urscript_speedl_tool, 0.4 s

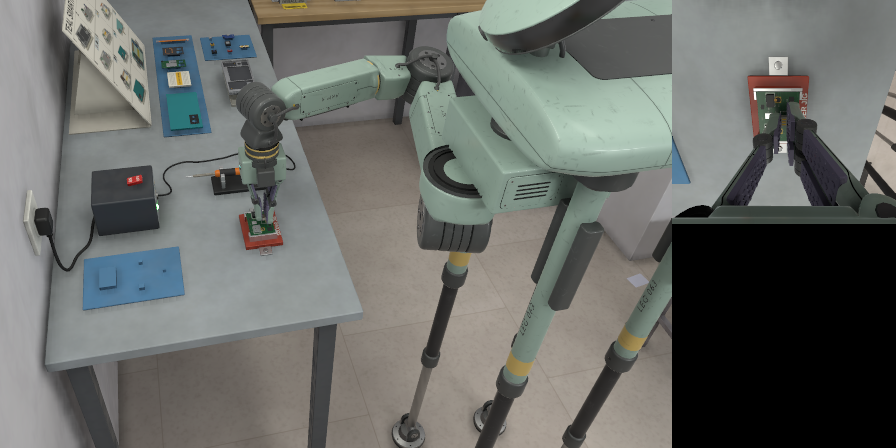R -96 869 983, 0 100 0, 97 0 25, 6. Base. Camera 921, 4 67 74, 100 -6 0

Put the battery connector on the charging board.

speedl(in_tool([0.000, 0.000, 0.017, 0.00, 0.00, 0.00]), a=5)
rq_move(255)
set_base([0.000, 0.000, 0.000])
